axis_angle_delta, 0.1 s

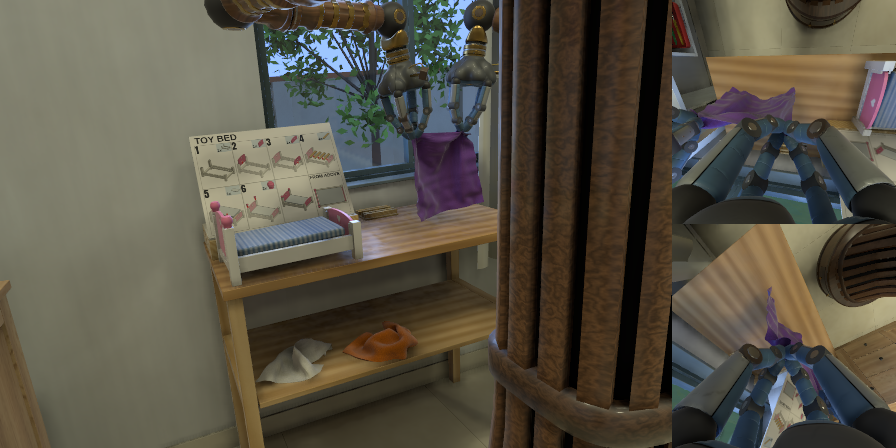R 620 -292 1048, 1 18 -98, -23 96 17, 1, tips 0 -8 178, 9 2 179, -1 13 178, -11 0 177. L 623 -129 1046, -1 -17 -98, -69 72 -12, 0, tips 0 9 179, 12 2 179, 0 -10 181, -11 -2 180. Base. Camera -445 514 1144, 90 -34 -26, -37 -92 -8

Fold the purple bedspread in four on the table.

right position: 0.0 -0.1 -0.1; rotation: -0.94 0.16 0.31 0.2; gripper: 0.0; thumb: 0.0 1.9 -1.3; index: -3.0 -0.3 -2.1; middle: 0.0 -2.8 -2.0; ring: 2.5 0.0 -1.7
left position: 0.0 0.1 0.0; thumb: 0.0 -2.0 -1.3; index: -3.0 -0.2 -2.1; middle: 0.0 3.3 -2.4; ring: 3.1 0.2 -2.2
base: 0.0 0.0 0.0
